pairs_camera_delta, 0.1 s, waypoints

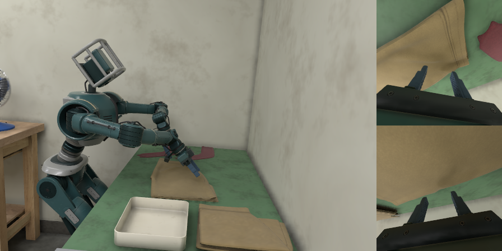R 42 221 1427, 61 78 13, 4 -20 98, 57. L -76 150 1603, 36 92 16, 64 -37 68, 57. Base. Camera 551, 7 -98 -20

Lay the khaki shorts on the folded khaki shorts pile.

R: position x=+0 y=+0 z=+0 rotation rx=+0.2 ry=+0.1 rz=+0.1 | L: position x=-25 y=+7 z=-21 rotation rx=-4.3 ry=-8.3 rz=-6.0 | base forward=-1 left=+0 turn_left=+0.0
